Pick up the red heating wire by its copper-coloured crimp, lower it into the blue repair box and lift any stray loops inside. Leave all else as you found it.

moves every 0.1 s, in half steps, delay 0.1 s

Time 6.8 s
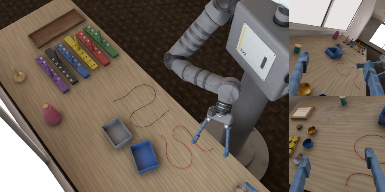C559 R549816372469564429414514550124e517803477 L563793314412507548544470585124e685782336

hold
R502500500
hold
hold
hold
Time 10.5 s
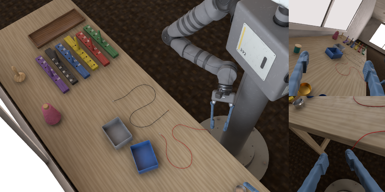C559 R568843407486564425405512528040e518805515 L563793314412507548544470585124e685782336

R530512503
hold
hold
R502502500
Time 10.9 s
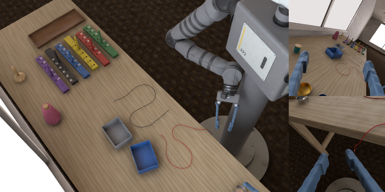C559 R571844407486564425405512528040e521808514 L563793314412507548544470585124e685782336

hold
hold
hold
hold
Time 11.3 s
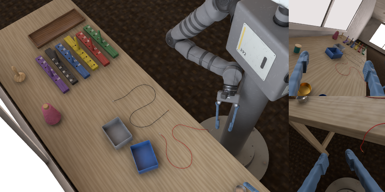C559 R572844407486564425405512528040e521808514 L563793314412507548544470585124e685782336

hold
hold
hold
hold
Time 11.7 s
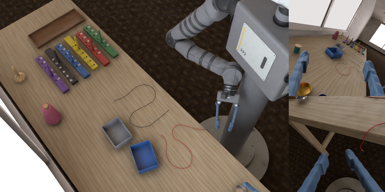C559 R572844407486564425405512528040e521808514 L563793314412507548544470585124e685782336

hold
hold
R497502505499498504490
R491506510500498510500
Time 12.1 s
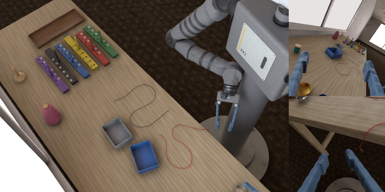C559 R572845408486564425405511528040e521808515 L563793314412507548544470585124e685782336

R483512519498496518500
R474518523498494524500
R461524526497492532500
R451526525496492536500
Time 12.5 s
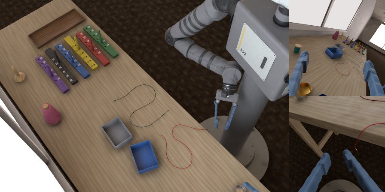C559 R568847411480561423403500525030e520806518 L563793314412507548544470585124e685782336

R446526520496492536500
R447524514497494532500
R455518510496494526500
R468514507498496518500
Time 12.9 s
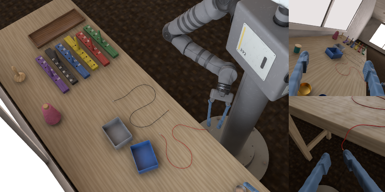C559 R559851414472555421404482521030e516803521 L563793314412507548544470585124e685782336

R481508504
hold
hold
hold
